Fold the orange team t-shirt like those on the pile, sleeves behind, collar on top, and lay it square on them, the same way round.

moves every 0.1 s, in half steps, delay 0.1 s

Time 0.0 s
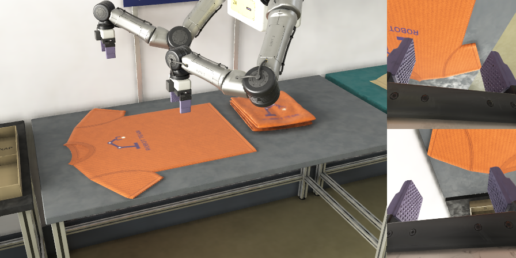C528 R408663723500600500535500406094e484646712 L487683631500600500535500406094e551644582

hold
R500502500 L500502500
Re504494501 Le502492502
Re507484503 Le505484503
Re509478504 Le505478505
Re509480504 Le506480507
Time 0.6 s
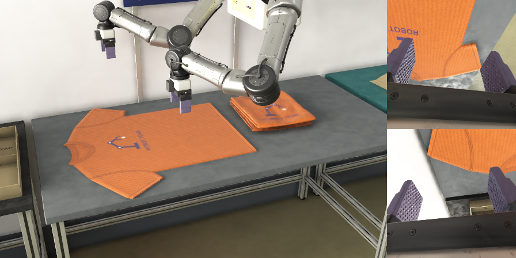C528 R408663723500600500535500406094e485643713 L487683631500600500535500406094e552641583

R500500500e507480503 L500500500e505482505
R500498500e505484503 Le505484503
Re502492502 L500498500
hold
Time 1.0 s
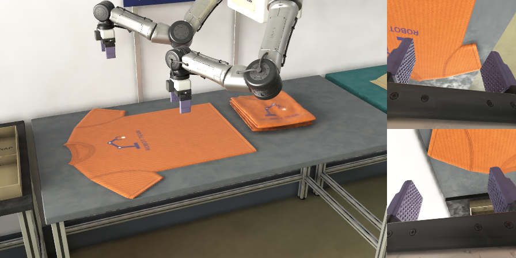C528 R408663723500600500535500406094e486640714 L486683631500600500535500406094e553637584

hold
hold
hold
R500498500 L500500500
R500492500e500492500 L500502500e502494502
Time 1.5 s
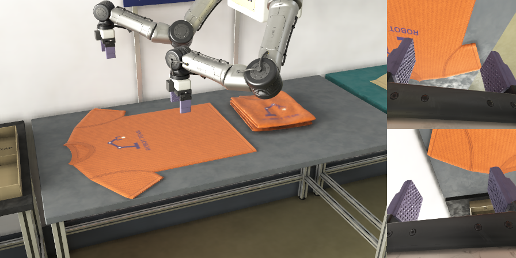C528 R408663723500600500535500406094e486640713 L487683631500600500535500406094e553637583

R500484500e500484500 Le503488503
R500478500e500476500 Le503484505
R500474500e500472500 Le504482507
R500468500e500466500 Le506476509
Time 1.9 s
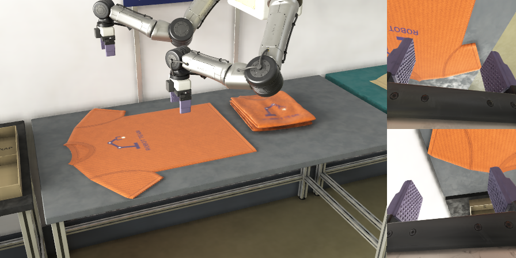C528 R408659723500600500535500406094e486635713 L487683631500600500535500406094e553634585

R500464500e500462500 Le504474509
R500462500e500460500 Le504472509
R500460500e500460500 Le504470509
R500460500e500460502 Le504470509
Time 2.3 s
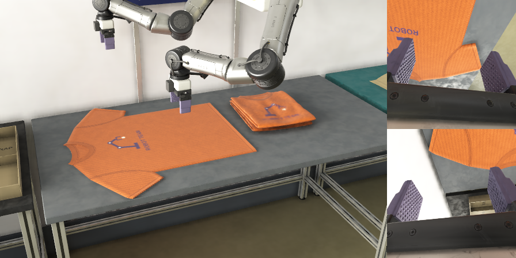C528 R408651723500600500535500406094e486627713 L487683631500600500535500406094e554628587

R500462500e500462502 Le503472512
R500466500e500464500 Le502474510
R500468500e500468500 Le502478508
R500474500e500474500 Le502482508
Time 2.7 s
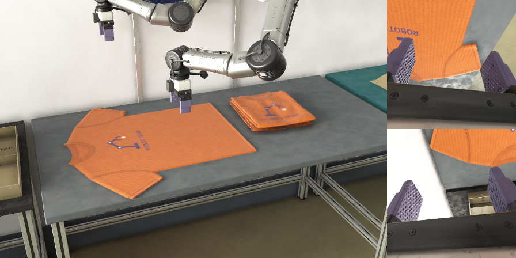C528 R408643723500600500535500406094e486619714 L487683631500600500535500406094e555623589

R500480500e500480500 L500498500e501486506
R500488500e500488500 Le500490502
R500494500 L500498500
hold
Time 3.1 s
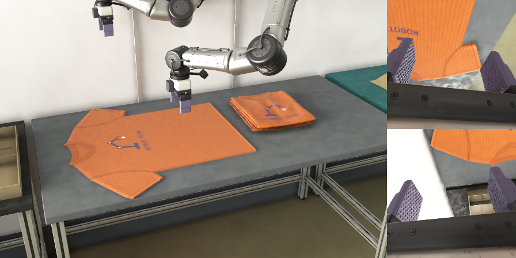C528 R408640723500600500535500406094e486616714 L487683631500600500535500406094e555620589

hold
Re498506509
Re498516527
Re495524542
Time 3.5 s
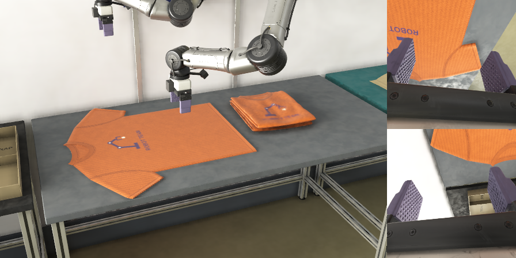C528 R408639723500600500535500406094e486618716 L487682631500600500535500406094e555620589

Re495524544
Re495516532
hold
R500500500
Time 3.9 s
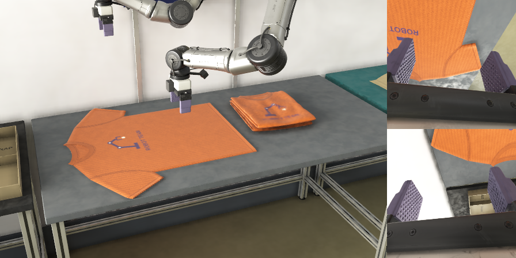C528 R408639723500600500535500406094e485621723 L487683631500600500535500406094e555620589

hold
hold
R506506501500500500466 L510500498500504500466
R515514503500498500500 L520502498500506500500
R526524505 L532504497500510500500
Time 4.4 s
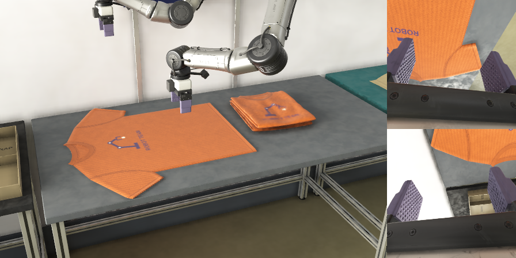C528 R410641723500600500535500406094e487623723 L488683631500600500533500405094e556620589

R530528508500498500500 L540504495500512500500
R539536508500496500500 L550504493500516500500
R547542508500496500500 L558506494500520500500
R555548511500494500500e558538514 L569508495500522500500
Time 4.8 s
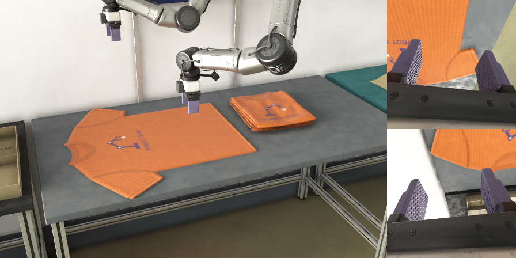C528 R418648725500600500537500407067e495629723 L499684630500600500521500402068e564618584

R560552514500494500500e561546536 L579508495500524500500
R565556517500494500500e565552555 L583508494500526500500
R569556516500494500500e568548561 L585508496500528498500
R571554515500494498500e571540556 L584506498500530500500
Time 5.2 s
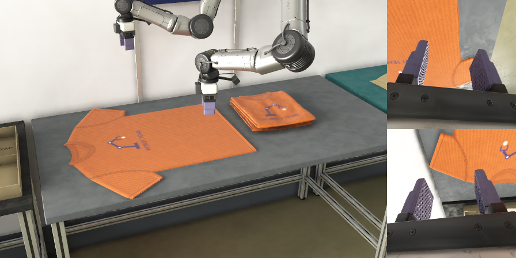C528 R432660728499600500542500409060e510639733 L516685629500600500502500400060e575613579

R573550517500494498500 L584506498502528500500
R573548517500494500500 L586508500500528498500
R573546517500494500500 L584508502500528500500
R573540517500494500500 L583508507500528500500
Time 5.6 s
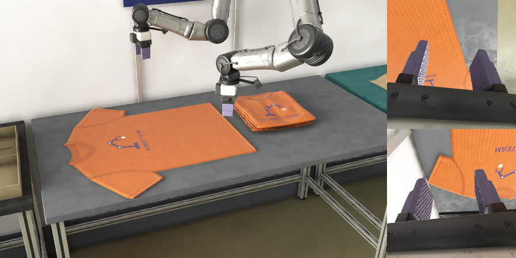C528 R448670732500600500546500411060e527644740 L535687629500600500480500402060e586607575

R573538517500494500500 L583506507500528500500
R576536518500494500500e575510545 L584506509500528500500
R576532520500494498500e575508553 L582506511500528500500
R576530520500494498500 L581506513500528500500
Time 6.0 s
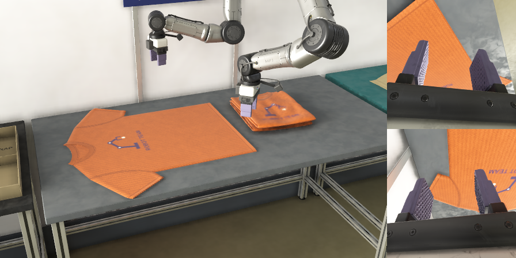C528 R464678735500600500550500413060e544646748 L553688631499600500460500408060e595603573

R578528518500494500500 L581506513500528498500
R580528518500492500500 L583506515500528498500
R581528523500492500500 L583506517500528500500
R580528522500494500500 L581506515500528500500
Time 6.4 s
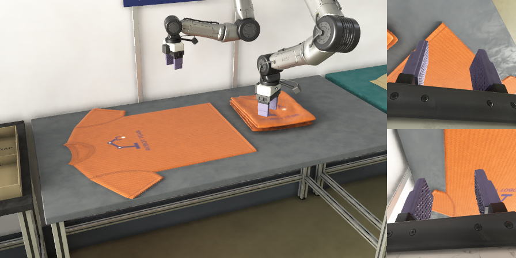C528 R481684740500600500554500416060e562644754 L570690634500600500441500419060e602599573

R582526519500494500500 L581506517500528500500e522488499
R580524522500494500500 L581504517500528500500
R583522523500494500500 L582504519500528500500
R585520523500494500500e570464559 L584506521500528500500
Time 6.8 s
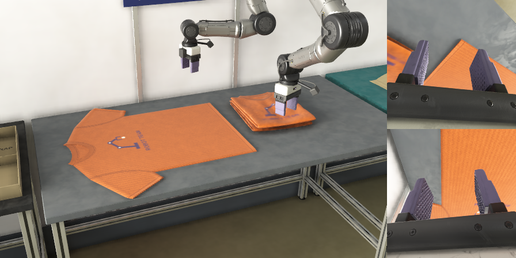C528 R499689744500600500558500419060e579638760 L588691637500600500425499433060e607597573

R585520523500494500500e567460563 L582506521500528500500
R581516525500494500500 L579504524502526500500
R580514522500494498500 L576504520500526498500
R574512519500494498500 L570504520500524498500
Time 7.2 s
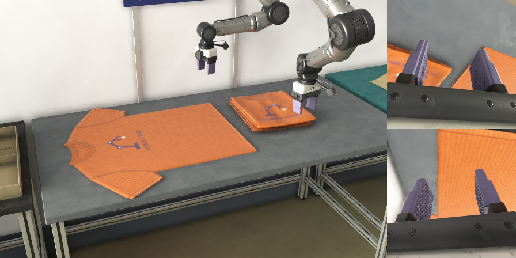C528 R517693748500600500562500421060e593628770 L605692641500600500413500450060e613598576

R563508519500496500500 L560502520500520500500
R552506515500496500500 L548502516500516500500
R546504513 L542502513500514500500
R533502511500498500500 L531502512500512500500
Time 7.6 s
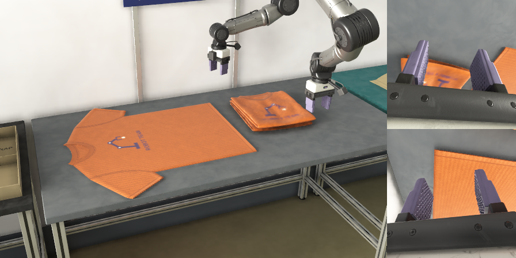C528 R529695752500600500564500423060e602620775 L617692645500600500408500462060e616599578

R526502507 L523500509500508500500
L511500504500504500500
R504500499
hold
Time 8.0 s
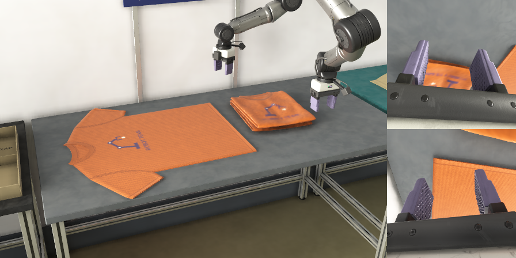C528 R533695753500600500564500423060e605618776 L620692646500600500406500466060e617600579

hold
hold
B501500497
B504500491
B507500483
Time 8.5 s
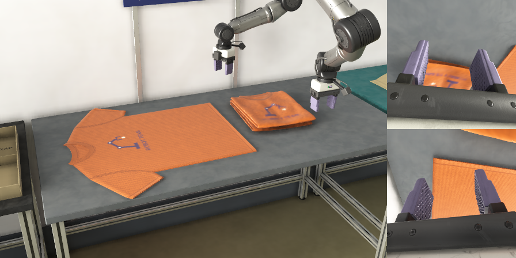C528 R533695753500600500564500423060e605618775 L619692646500600500406500466060e615600578

B510500476
B512500470
B515501464
B519502458
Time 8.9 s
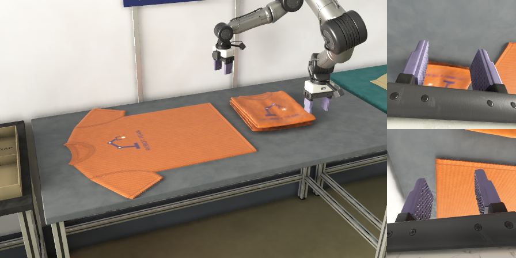C528 R532695754500600500558500418060e606618770 L610692641500600500404500473060e599600573

B522502452
B525503446
B527505441
B530507436
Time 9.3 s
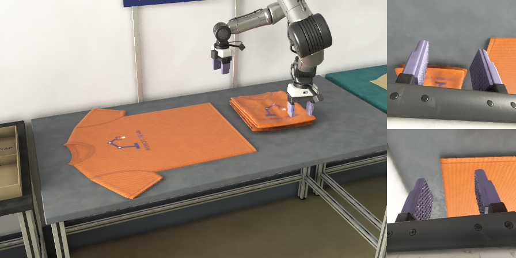C528 R530695755500600500545500411060e605618758 L590692631500600500401500488060e567600565

B533508432
B535511428
B537514424
B539517421
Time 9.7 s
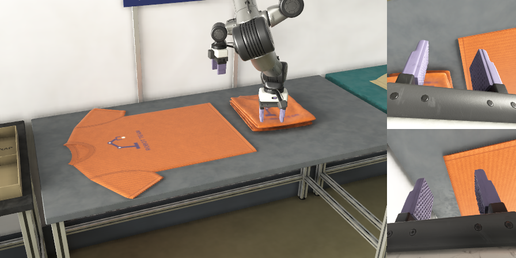C528 R527695753500600500525500403060e601618740 L560692620500600500400500509060e522600560

B539520419
B539523418
B538526416
B537530415
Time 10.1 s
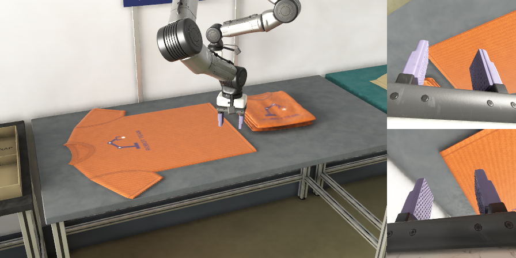C528 R522695748500600500501500400060e591618716 L522692610500600500406500533060e470600561

R500500500 B536532415
B534533415
B530535416
B527536417
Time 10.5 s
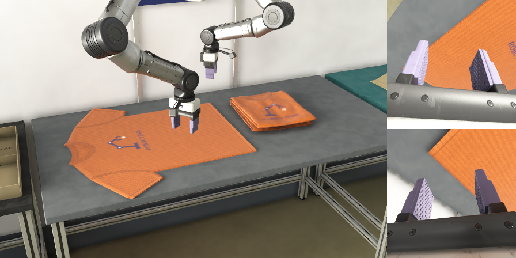C528 R517695739500600500475500403060e575617690 L481692606500600500417500556060e419600570

B524536420
B521536422
B518534425
B514533428
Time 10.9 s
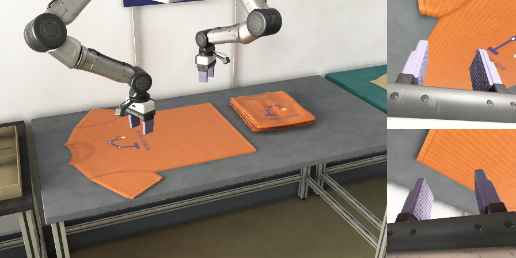C528 R512695727500600500453500412060e557617666 L445692606500600500433500574060e377600586

B511531432
B509529437
B507526442
B505523447
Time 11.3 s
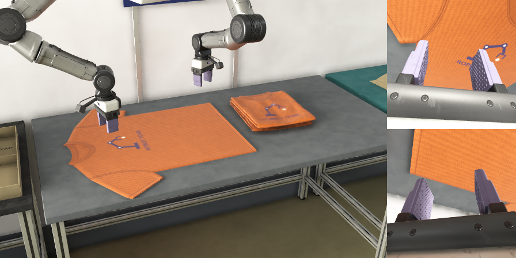C528 R507695716500600500436500423060e541617647 L418692611500600500449500586060e349600604

B503520453
B502517459
B501515465
B500512471
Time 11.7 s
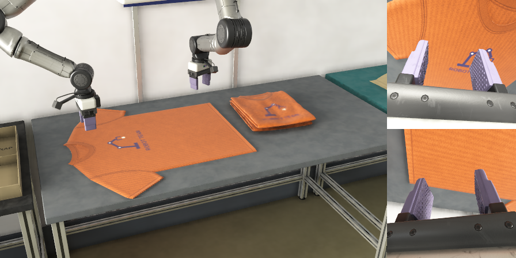C528 R505695708500600500426500432060e530617635 L402692616500600500461500592060e334600617

B500509478
B501506485
B501503492
hold
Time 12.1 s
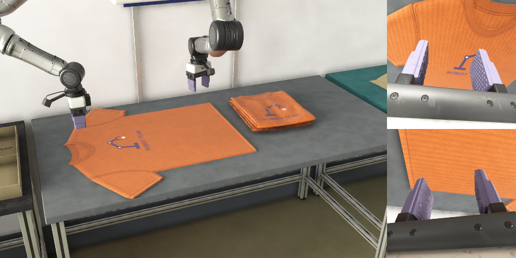C528 R504695704500600500422500437060e525617631 L396692619500600500467500594060e329600622

hold
hold
hold
hold
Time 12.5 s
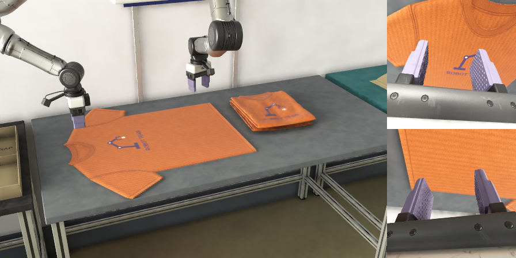C528 R504695704500600500422500437060e525617631 L396692619500600500467500594060e329600622

hold
R498500500
R493502504502496500500e510504506
R485506505504490501500e523506511
R479510509506486501500e532510518
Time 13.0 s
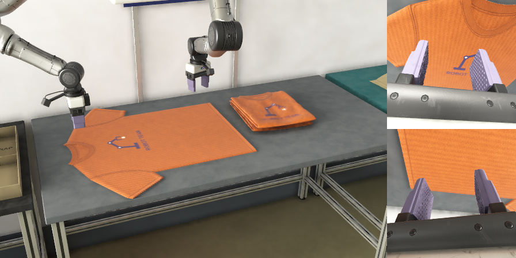C528 R503695704500600501424501435060e528618632 L396692618500600500467500594060e329600622

R473512508507482503500e542514526
R466516505507476503500e552514534
R465518499509472502500e562514540
R465520491511468504500e569512546
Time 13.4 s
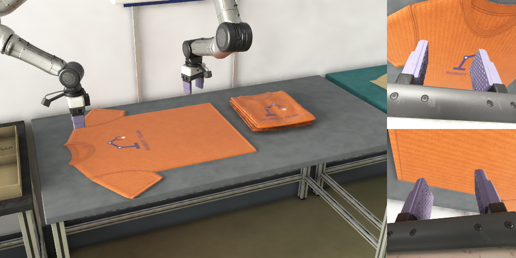C528 R496698706498600506435503424060e538621639 L396692618500600500467500594060e329599622

R471522480509464502500e575510553
R479526468509460502500e579508563
R491528457507458503500e583502570
R511530445504456501500e584496576
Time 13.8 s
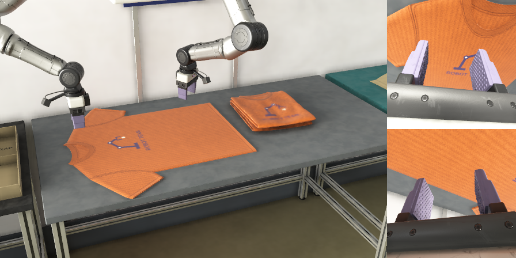C528 R491703700494599512458509410060e555623652 L396692619500600500467500594060e329600622

R529530434504456499500e584488578
R550530430502456498500e581484581
R570528428499458496500e577476582
R589524430497460497500e571470581
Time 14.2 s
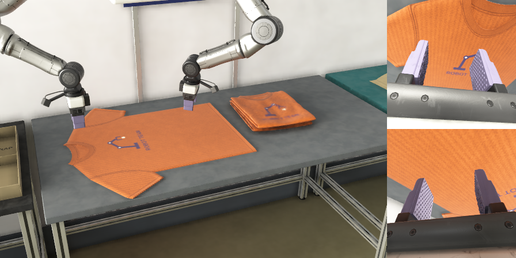C528 R498710686492599512489511401060e572620669 L396692618500600500467500594060e329600622

R602520433495462495500e564466578
R610514441492464491500e554464572
R612506449492468491500e547464566
R610500458492474491500e541464557
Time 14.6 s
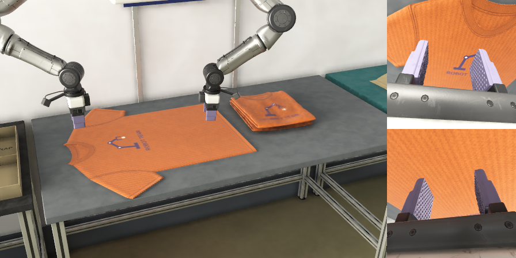C528 R520713672494600507517508402060e584612684 L396692618500600500467500594060e329599622

R601498466492478491500e533468548
R584496474494484493500e525472540
R564494482495488495500e518478529
R543494489495492497500e512484518
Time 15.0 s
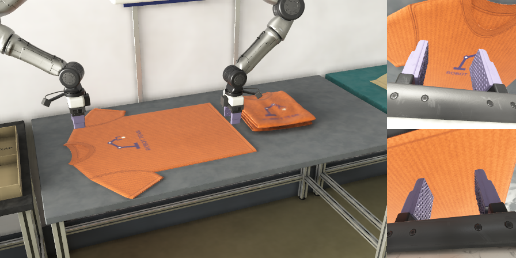C528 R541713665499600502532502405060e590606692 L396692619500600500467500594060e329600622

R520498496498496498500e504494509
R506500499
hold
hold
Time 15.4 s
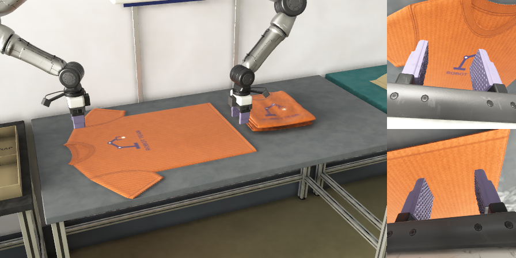C528 R545712664499600500535500406060e591605693 L396692618500600500467500594060e329600622

hold
R498506500 L502512498
R498514500 L503526495
R500522500 L505542493
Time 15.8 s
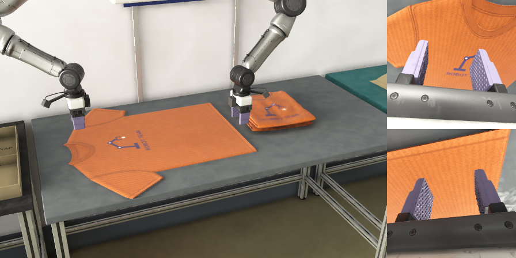C528 R545714664500600500535500406060e590606693 L396695618500600500467500594060e330601622

R500528500 L506556489
R500532500 L505562487500498500500
R500532500 L508562488
R500532500 L506562489
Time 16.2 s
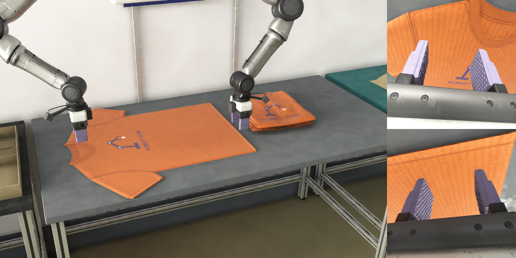C528 R545720664500600500535500406060e587610691 L397708615500600500466500594060e336609622

R500532502500500498500 L506562489
R500530500 L506562489
R500530500 L506562489e532538507
R500532500 L505562487e535538509
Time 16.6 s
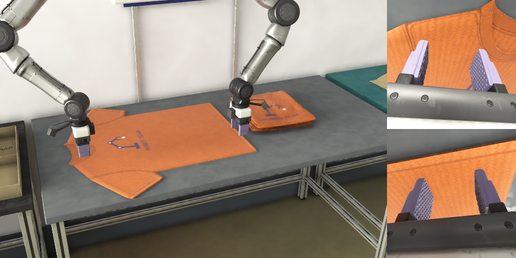C528 R545727664500600500535500406060e584614690 L399722613500600500466500594060e343617623

R498532500 L506560489500498500500
R500524500 L504546491
R500516500 L503532493
L502516498
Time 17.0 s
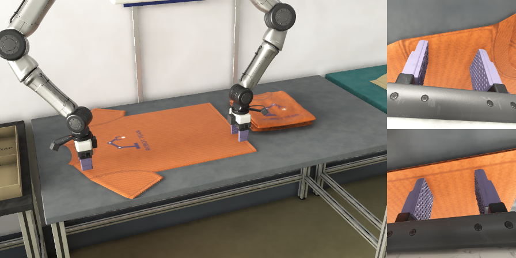C528 R545733664500600500535500406060e580617689 L400732611500600501465500594060e350622623

R500502500
hold
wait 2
R500504500 L500504500
R500510500 L500510500
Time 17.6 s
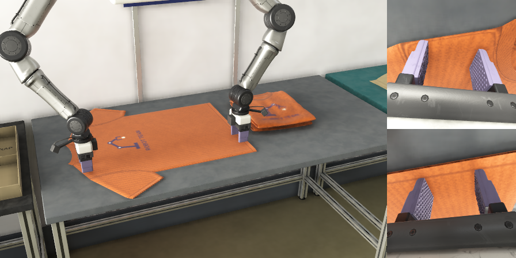C528 R545733664500600500535500406060e580617689 L400733611500600500465500594060e350623623

R500510500 L500512500
R500508500 L500510500
R500508500 L500508500
L500506500
